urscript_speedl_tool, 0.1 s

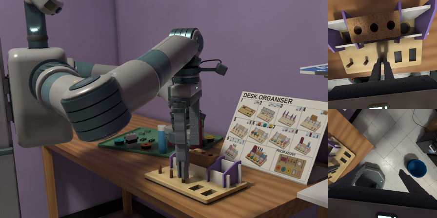R 50 298 970, 0 100 0, -29 0 -96, 128. L 45 501 1319, 0 100 0, 64 0 -77, 10. Base. Camera 1269, -1 20 98, 100 4 0

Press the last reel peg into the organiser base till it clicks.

speedl(in_tool([0.000, 0.000, 0.000, 0.00, 0.00, 0.00]), a=5) # right
rq_move(0) # right
speedl(in_tool([-0.005, 0.003, 0.005, 0.00, 0.00, 0.00]), a=5) # left
rq_move(255) # left
set_base([0.000, 0.000, 0.00])
